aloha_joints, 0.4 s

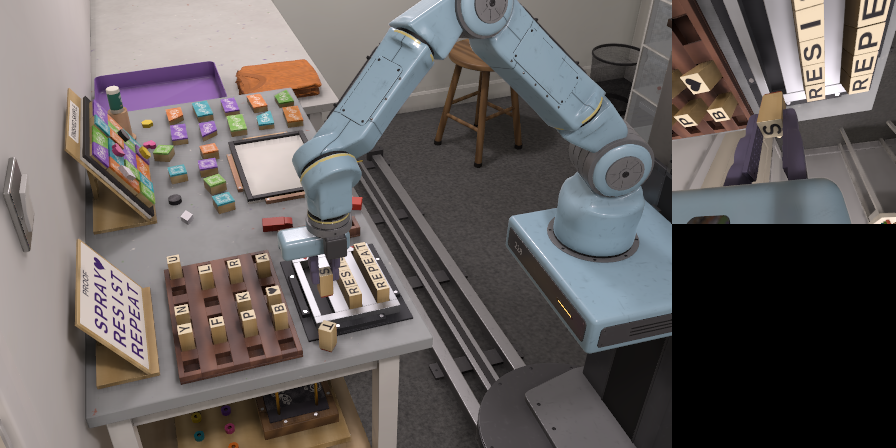R joints 8 39 27 95 -37 60 -81, 593 89 79, 0 0 -100, -100 -3 0, 20. Torso joints 505. Base. Camera 779 939 794, -18 -79 -58, -97 25 -3
[0.143, 0.676, 0.465, 1.656, -0.645, 1.044, -1.417, 0.28, 0.505, 0.000, 0.000, 0.000]

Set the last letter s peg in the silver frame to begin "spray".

[0.138, 0.692, 0.459, 1.663, -0.647, 1.020, -1.401, 0.01, 0.505, 0.000, 0.000, 0.000]
